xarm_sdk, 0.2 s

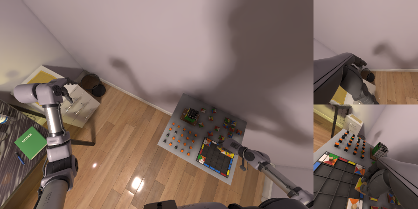R 175 -454 73, -3 -1 -100, 81 59 -3, 4, tips 15 37 124, 21 56 125, 5 55 125, -12 43 56, -28 40 51. L 592 424 338, 0 0 -100, -100 0 0, 96, tips 15 12 123, 26 -105 124, 5 -106 125, -16 -106 122, -40 -102 103. Base. Camera 215 -8 946, 36 -5 -93, -14 -99 0
right.set_servo_cartesian([174.7, -453.5, 72.8, -178.1, -0.4, 125.9])
right.set_gripper_position(38)
right.move_thumb(15.2, 36.6, 123.7)
right.move_index(21.2, 56.3, 125.4)
right.move_middle(5.0, 55.4, 125.0)
right.move_ring(-11.8, 43.2, 56.0)
right.move_little(-27.7, 39.7, 50.8)
left.set_servo_cartesian([592.5, 424.2, 337.6, 180.0, 0.0, -90.0])
left.set_gripper_position(850)
left.move_thumb(15.0, 12.0, 123.1)
left.move_index(25.9, -105.4, 124.4)
left.move_middle(5.0, -106.2, 125.3)
left.move_ring(-16.1, -106.4, 121.7)
left.move_little(-39.7, -102.0, 103.2)
base.move(0.0, 0.0, 0.0)

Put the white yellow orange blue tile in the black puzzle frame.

right.set_servo_cartesian([168.9, -456.4, 55.4, -179.9, -0.7, 135.6])
right.set_gripper_position(0)
right.move_thumb(16.2, 44.1, 121.1)
right.move_index(21.3, 53.0, 124.0)
right.move_middle(5.0, 51.8, 123.9)
right.move_ring(-11.6, 42.4, 55.7)
right.move_little(-27.4, 39.8, 50.7)
left.set_servo_cartesian([592.6, 424.5, 337.5, 180.0, 0.0, -90.0])
